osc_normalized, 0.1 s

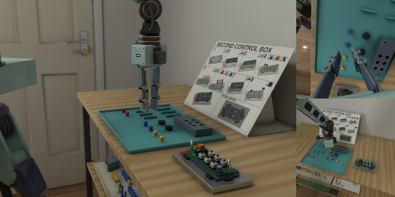R 451 225 95, 0 0 -100, 46 89 0, 30. Base. Camera 708 -655 338, -28 93 -24, 96 29 0

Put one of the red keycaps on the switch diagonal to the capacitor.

[-0.106, 0.105, -0.013, 0.013, -0.003, 0.055, 0.57, 0.000, 0.000, 0.000]
